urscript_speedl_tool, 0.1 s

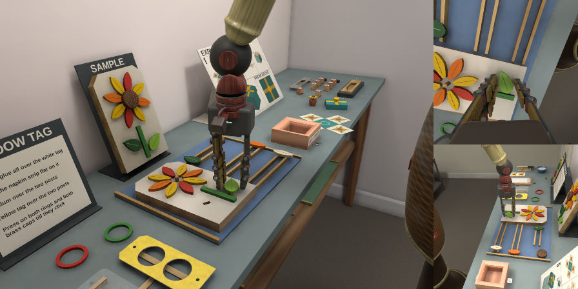R 25 405 660, 0 100 0, 96 0 -30, 39. Camera 465, -1 43 90, 100 3 0

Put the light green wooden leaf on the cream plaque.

speedl(in_tool([0.001, 0.003, -0.027, 0.00, 0.00, 0.00]), a=5)
rq_move(216)
